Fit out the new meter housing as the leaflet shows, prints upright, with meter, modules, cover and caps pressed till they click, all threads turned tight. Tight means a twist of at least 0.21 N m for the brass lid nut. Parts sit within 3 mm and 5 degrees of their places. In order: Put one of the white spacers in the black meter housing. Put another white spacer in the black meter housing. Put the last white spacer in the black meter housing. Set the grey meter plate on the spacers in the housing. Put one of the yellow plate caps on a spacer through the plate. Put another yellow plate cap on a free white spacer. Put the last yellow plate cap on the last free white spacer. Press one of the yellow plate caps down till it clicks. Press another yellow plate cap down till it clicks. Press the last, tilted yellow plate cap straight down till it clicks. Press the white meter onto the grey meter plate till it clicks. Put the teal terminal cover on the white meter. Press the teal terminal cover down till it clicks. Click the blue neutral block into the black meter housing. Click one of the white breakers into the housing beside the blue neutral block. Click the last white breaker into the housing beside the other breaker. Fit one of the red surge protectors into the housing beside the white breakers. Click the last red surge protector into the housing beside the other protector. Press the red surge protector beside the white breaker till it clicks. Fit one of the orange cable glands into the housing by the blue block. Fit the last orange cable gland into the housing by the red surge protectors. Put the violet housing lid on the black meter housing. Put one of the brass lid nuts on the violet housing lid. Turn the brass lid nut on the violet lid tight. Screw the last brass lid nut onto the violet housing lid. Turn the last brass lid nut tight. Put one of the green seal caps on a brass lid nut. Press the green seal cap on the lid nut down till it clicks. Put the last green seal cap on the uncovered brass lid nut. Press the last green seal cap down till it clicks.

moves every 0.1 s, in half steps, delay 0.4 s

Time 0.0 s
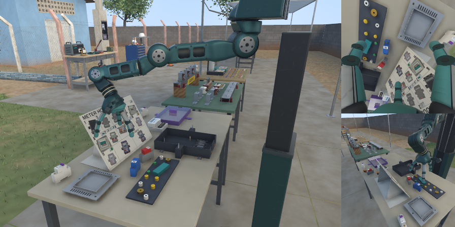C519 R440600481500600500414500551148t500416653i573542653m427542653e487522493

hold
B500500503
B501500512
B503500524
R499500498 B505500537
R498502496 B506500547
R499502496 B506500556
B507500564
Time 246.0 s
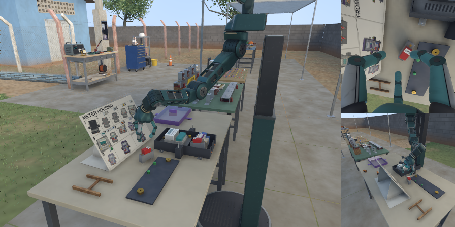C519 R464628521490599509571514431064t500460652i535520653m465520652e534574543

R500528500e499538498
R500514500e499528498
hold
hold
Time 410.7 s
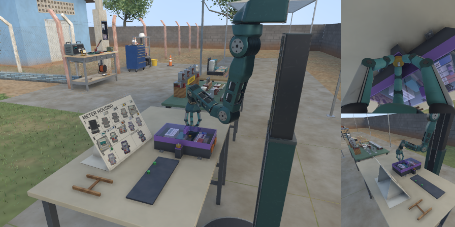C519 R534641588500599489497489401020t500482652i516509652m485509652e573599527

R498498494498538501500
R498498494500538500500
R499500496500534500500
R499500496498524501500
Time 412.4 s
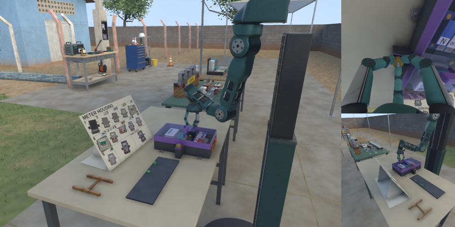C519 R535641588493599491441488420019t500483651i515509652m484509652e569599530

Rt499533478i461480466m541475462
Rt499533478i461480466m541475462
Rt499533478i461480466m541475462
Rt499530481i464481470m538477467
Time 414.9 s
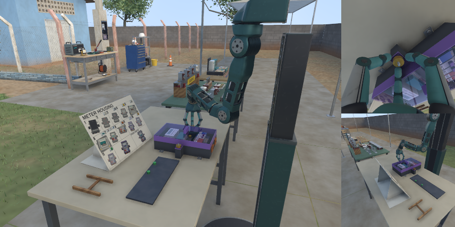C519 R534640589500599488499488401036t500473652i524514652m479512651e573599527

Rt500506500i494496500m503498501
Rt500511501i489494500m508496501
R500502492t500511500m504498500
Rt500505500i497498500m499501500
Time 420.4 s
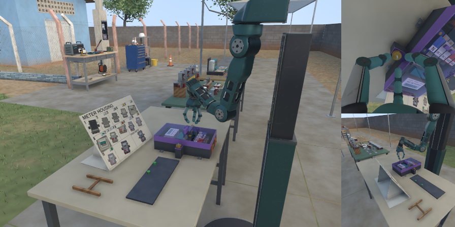C519 R534631588496599488470487406038t500473653i523513653m476514653e569598531

R413498411504446499500t500505498i494497497m506496497
R414500407502444501500t500510496i487492494m513493494
R415500404503444503500t500493504i509505505m491505505
R421500400503444503500
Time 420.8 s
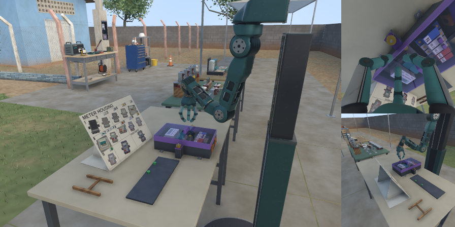C519 R522627577500600490496490401021t500480651i516509650m484509651e567599528

R424502397503444503500
R427500394501446504500
R432500391501446504500
R436502388501446504500
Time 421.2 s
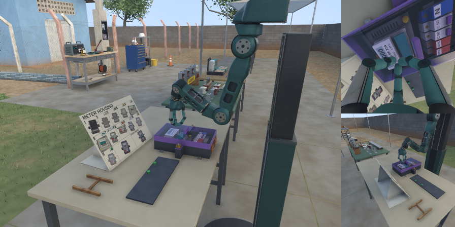C519 R505627556503600494537493407017t500481652i514508651m486508651e564599522

R441504386501446504500
R446516387501446504500
R453532391501448504500
R464556406499458504500
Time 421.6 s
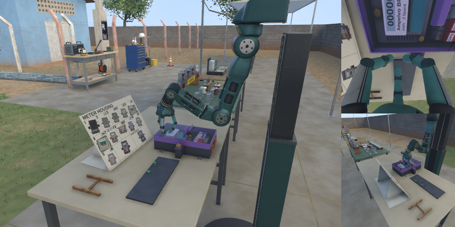C519 R490628532503600498571496429026t500478653i518511652m482511653e560598517

R475576428499468504500
R486574460499482502500
R496556487
R500536500
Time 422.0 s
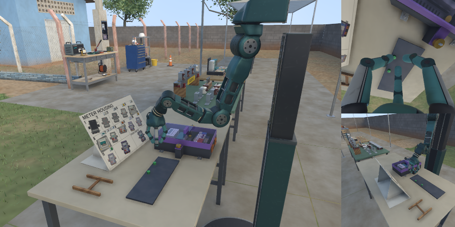C519 R480634509501600500592499460026t500478653i518511652m482511653e557597512

R501520502499500502500
R499510502
R500506500
hold
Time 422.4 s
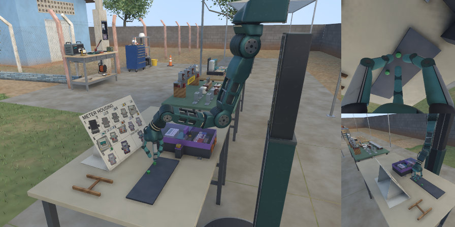C519 R478647503501600500595499468026t500478653i518511652m482511653e559598511

hold
hold
R501504502
R502508501
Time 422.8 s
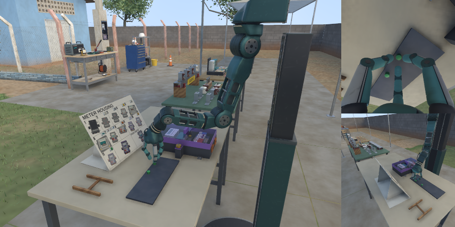C519 R478648504500600500595500468026t500478653i518511652m482511653e560598511

R502514499
R502520499
R500522500
R500520500500498500500
R500512500
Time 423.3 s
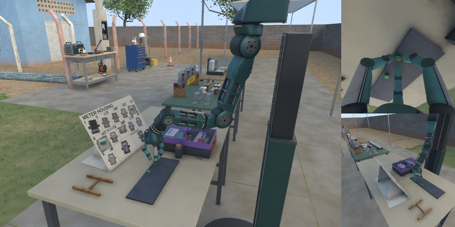C519 R479650504500600500595500468026t500478653i518511652m482511653e560598511

R501506502
hold
hold
hold
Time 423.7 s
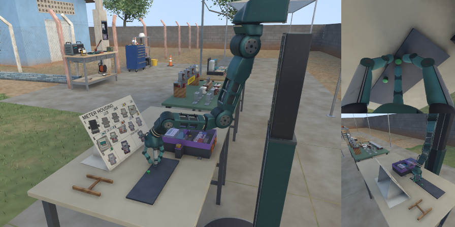C519 R479654504500600500595500469026t500478653i518511652m482511652e560598511

hold
hold
hold
hold
hold
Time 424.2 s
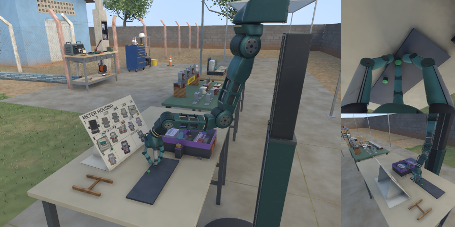C519 R479654504500600500595500469026t500478653i518511652m482511652e560598511

hold
hold
hold
hold
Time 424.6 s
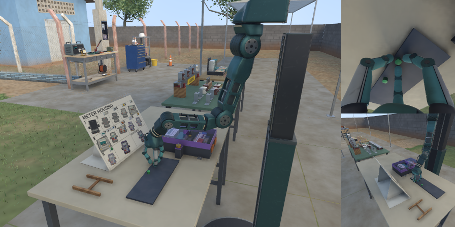C519 R479654504500600500595500469026t500478653i518511652m482511652e560598511

Rt500506499i496497500m505497500
Ri491495500m509495500
Rt500506500m506496500
Rt500504500i496497500m505497500
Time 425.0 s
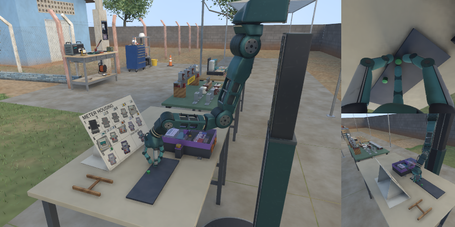C519 R479654504500600500595500469026t500478653i518511652m482511652e560598511

Rt500505498i495497497m505497497
R499504498t500514492i483490488m517490488
Rt500523485i472484478m527484478
Rt500525484i470482475m528483476
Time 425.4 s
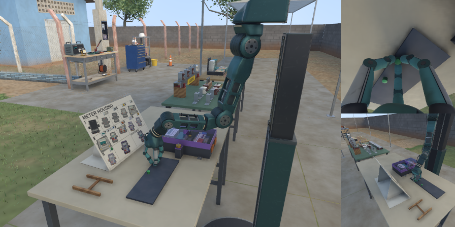C519 R479654504500600500595500469014t500484653i513507653m488507653e560598511

R500492500t500522487i473484480m524486482
R500474500500502500500t500517491i479487486m518490489
R511452507500510500500
R528432519500522500500
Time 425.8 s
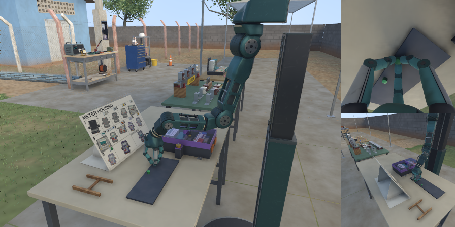C519 R479654504500600500595500469009t500486651i511507651m491505650e560598511

R554432534500540500500t500518489i478486484m520488486
R579444548499560498500t500521487i475484481m522487483
R594460558501570498500t500523486i472483478m525485481
R597472559501574498500t500524485i471482476m526484479
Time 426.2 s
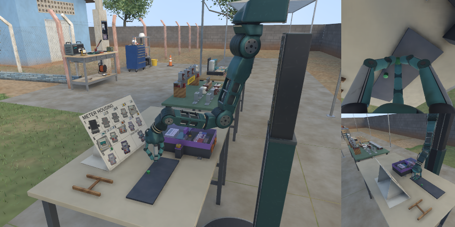C519 R482645506500600500592500461010t500485652i512507652m490506651e562598512

R582482551501564498500i471482476m526485480
R557490537501546498500i471482476
R536496523501528498500i471482476m525485480
R520498513501516498500t500522486i474483479m523486483
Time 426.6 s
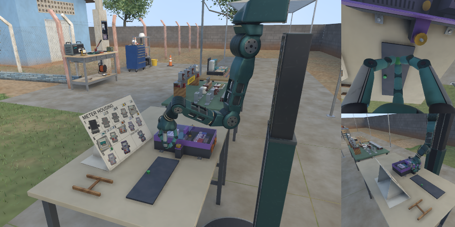C519 R500635517500600500563500423009t500486651i512507651m491505651e573600514

R510498505500510500500t500517491i480486486m517490489
R505498503i480486486
Ri480485485
R501500502501500498500t500517490i480485485m517489488
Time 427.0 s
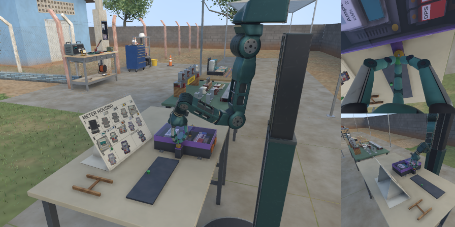C519 R509634523500600500543500409009t500486651i511507651m491505651e577601515

Ri480485485
R500500500500500500500t500518490i480485485m517489489
Ri480485485m517489489
Ri480485485m517489489
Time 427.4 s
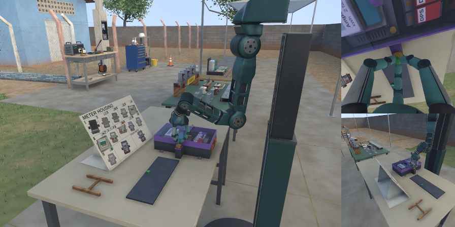C519 R510633523501600500540500409010t500485652i512507652m490506651e577601515

Ri480485485m517489488
R499502498i480485485m517489488
R499506496i480484485m517489488
R499508496i480484485m517489489
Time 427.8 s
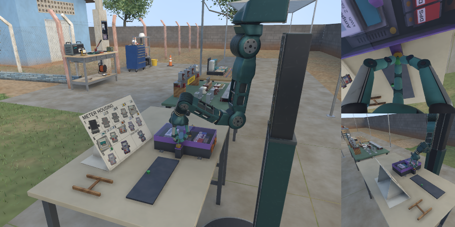C519 R510633523501600500540500409010t500485651i512507651m490506651e577601515

R499508498i481484485m517489489
R500508500i481484485m517489489
R500510500t501518490i481484485m517489489
R501510502t501518490i481484485m517489489
R500510500t501519489i479483484m518488487
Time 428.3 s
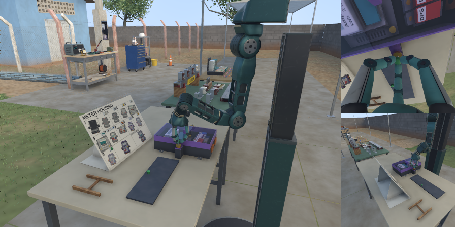C519 R510635523501600500540500409010t500485651i512507652m490506651e578601515

R500508500t501518490i481484485m517489489
Rt501518490i481484485m516489489
Rt501519489i480483484m518488488
Rt501522487i477481481m520486485
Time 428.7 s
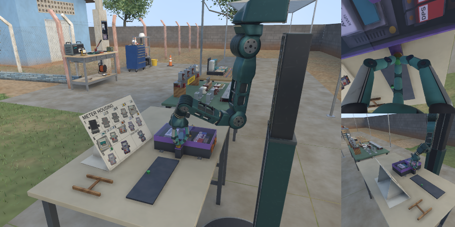C519 R510637523501600500540500409010t500485651i511507651m490506651e578601515

Rt501524485i474480478m523485482
Rt500513493i486489490m512492492
Rt500499500i500500501m500500501
Ri501500500m499501500
Rt500498500i501501500m499501500
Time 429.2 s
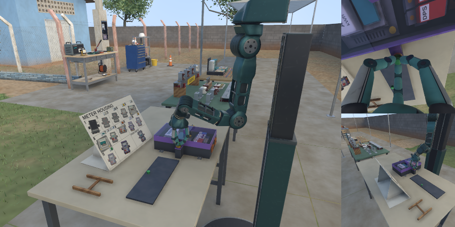C519 R510637523500600500540500409009t500485651i511507651m490506651e578601515

Ri501501499m498501499
Rt500498500i502501500m498501500
Rt500497500i503502500m497502500
hold
Ri503502500m496502500
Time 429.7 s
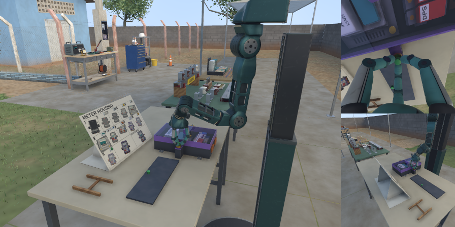C519 R510637523501600500540500409015t500482652i513508652m488507651e579601515

Rm496502501
R500496500
R500490500t500499501i501501501
R500486500m499501501
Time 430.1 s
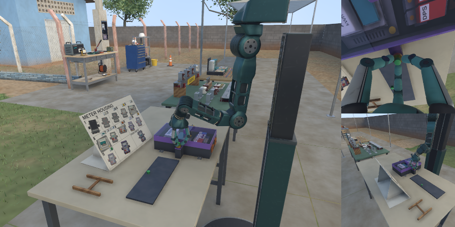C519 R510637523501600500540500409021t500480652i516509652m485508651e579601515

R500484500
R500488500
hold
hold
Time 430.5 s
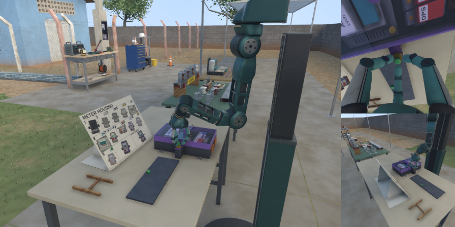C519 R510636523501600500540500409025t500479652i518510652m482510652e578601515

hold
R500498500t500505500i495497500m505497500
R500496500501500502500
R499494502t500506500i495497500m505497500
R501494502t500506500i495497500m505497500
Rt500505500i495497500m505497500
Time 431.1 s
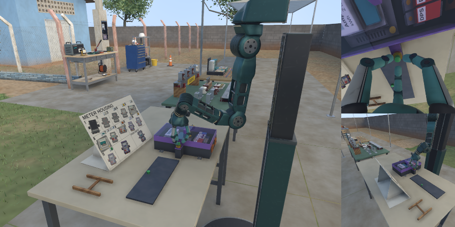C519 R510634523501600500540500409026t500479653i518511653m482510653e577601515

Rt500506500i495497500m505497500
R500500500t500506500i494497500m505497500
Rt500506499i494497499m505497499
Ri497498499m503498499
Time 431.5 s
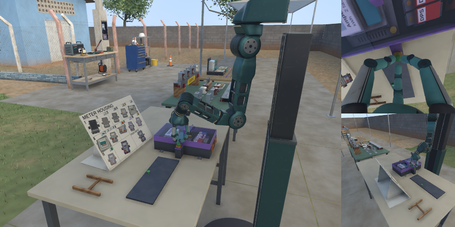C519 R510633523500600500540500409012t500486653i512507653m488507653e578601515

Rt500512493i485491490m515491490
Rt500507497i491495495m509495495
Rt500504498i495497497m505497497
R500504500
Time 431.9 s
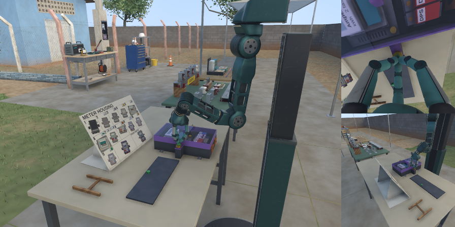C519 R510633523500600500540500409000t500493652i507504653m493504653e578601515

R500508500
R500512500
R500512500
R500516500t500506497i492495495m508495495
R500520500
R500526500m508495496
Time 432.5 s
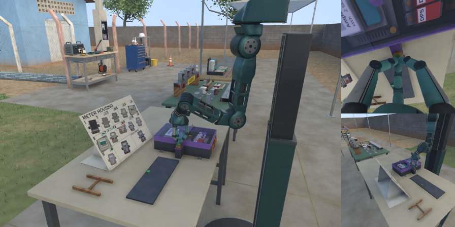C519 R510634523500600500540500409000t500493653i507504653m493504653e578601515

R498528501
R496502501500500500500
R496502501499500498500
hold
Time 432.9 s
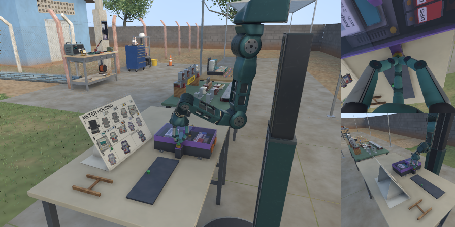C519 R510634523499600501540501409000t500493652i507504652m493504652e578601515

Ri492495496
R500504500
hold
R498502501
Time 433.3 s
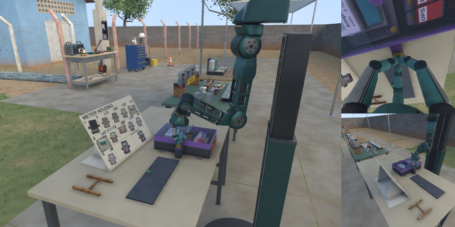C519 R510634523500600501540501409000t500493652i507504652m493504653e578601515

R494492493499494498500t500502498i496497497m505497496
R485480486499488498500t500494500i504502500m496502499
R464480463500472500500t500488500i510506500m489506500
R440490437498452501500t500487500i511506500m489507500
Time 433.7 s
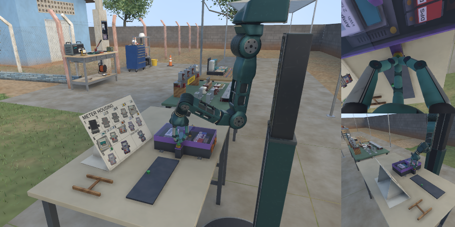C519 R510634523499600500540501409000t500493652i507504652m493504653e578601515

R421498417498436501500i509505501m491505501
R410500408500428500500t500496500
R407504404500426500500
R408512406498426501500
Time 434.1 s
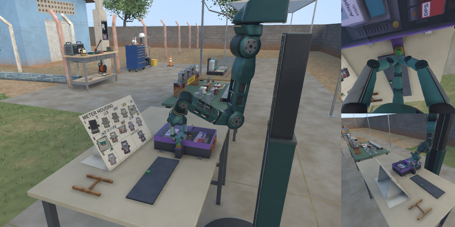C519 R504631517500600500554500416012t500485652i512507652m488507652e572600513

R417538416496434501500
R431564429496444501500
R457568454499464502500
R482558480499484502500
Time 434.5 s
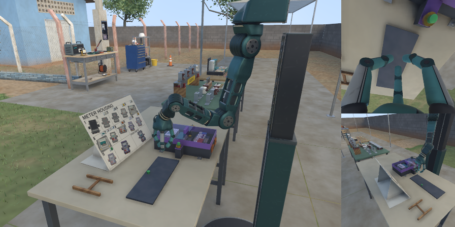C519 R485632497501600501589499455026t500478652i518510653m482510652e558597507

R496542495
R502524501
R502512501
R501506502
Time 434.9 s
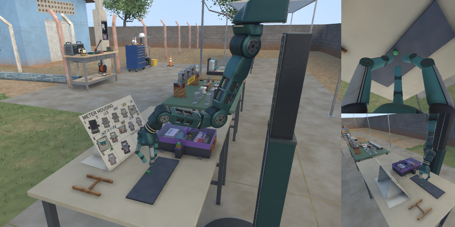C519 R473644484501600500599499489026t500478652i518510653m482510653e551594504

hold
hold
R500500500
hold
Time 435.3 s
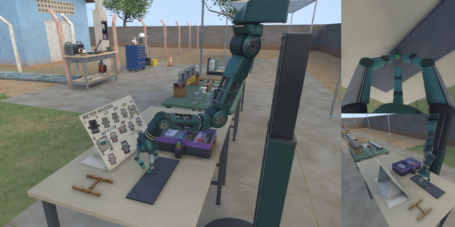C519 R473649484501600500599499489026t500478652i518510653m482510653e552595505

hold
R498504501
R496510501501500502500
R496514501
R501516502
R501518502
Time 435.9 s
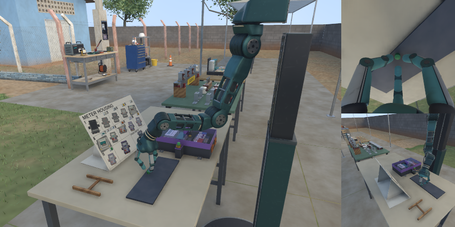C519 R473649484501600500599499489026t500478652i518510653m482510653e552595505

R500518500
R500512500
R500506500
hold
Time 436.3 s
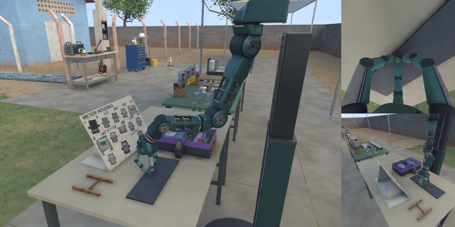C519 R473653484500600500599500489026t500478652i518510653m482510653e552595505

hold
hold
hold
Ri501501500
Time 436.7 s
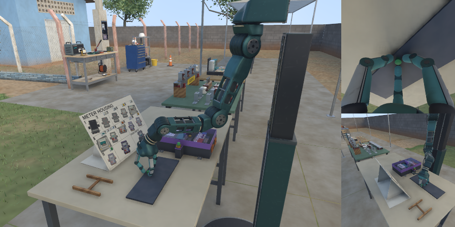C519 R472654484500600500599500489026t500478652i518510652m482510652e552595505

hold
Rm499501500
hold
hold
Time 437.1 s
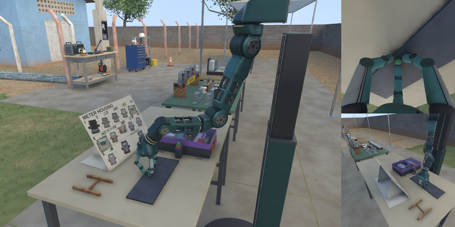C519 R472654484500600500599500489026t500478652i518510652m482510652e552595505

hold
Rt500505500i497498500m503498500
Rt500510500i492495500m508495500
Rt500505498i494496497m506496497
Rt500507496i490494495m510494495
R502494499t500502497i497498497m503498497
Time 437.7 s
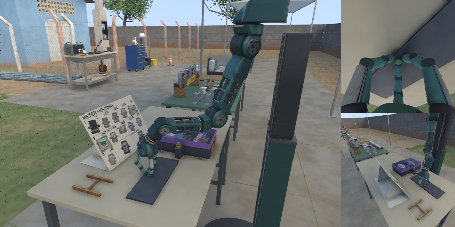C519 R472654484500600500599500489026t500478652i518510652m482510652e552595505

R500472500t500506498i494497498m506497498
R501444504500502500500t500506499i493496498m507496498
R508416514500508500500t500507498i492495497m508495497
R521404536500518500500t500508497i491495496m509495496
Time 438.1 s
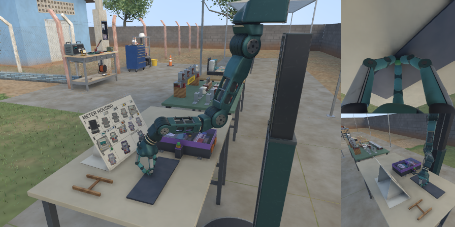C519 R472654484500600500599500489013t500484651i512507650m488507650e552595505

R540408563501532498500i490494494m510494494
R556422590501546498500t500509496i489493494m511493494
R565444606499554498500t500510495i488493493m512493493
R569466615499558498500t500511495i487492493m513492493
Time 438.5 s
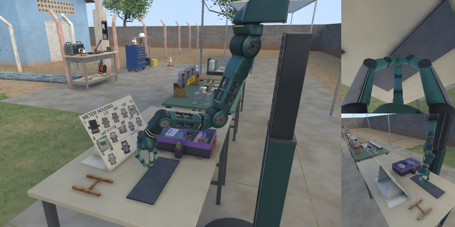C519 R474640486499600500599501485012t500485652i512507651m488507651e553595506

R572486618501560498500t500512494i486492492m514492492
R574496618503562497500i485491491m515491491
R575500620502562499500t500513493i484491490m516491490
R573500620502560499500t500514493i484490490m517490490
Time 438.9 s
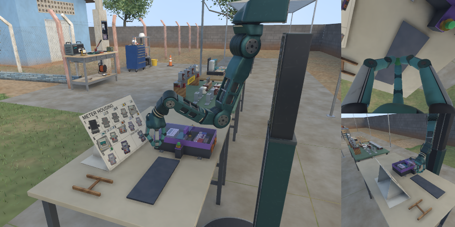C519 R485625506499600499588500452011t500485652i511507651m489507651e560598511

R575500622501562498500t500515492i483490488m518489488
R573502620501562498500i482489488m518489488
R573502620503562497500t500516491i481488487m519488487
R573500620503562497500t500517491i480488487m520488486
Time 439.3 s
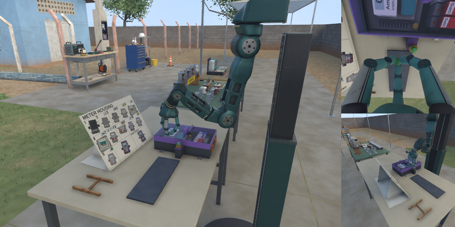C519 R501624532499600499558500419010t500486652i511506651m489506651e570600516

R575500622502562499500t500518490i479487486m521487485
R572504618502560499500i478487485m522487484
R571512615501558498500t500519489i478486484m523486483
R560524597501548498500t500520489i477486483m523486483
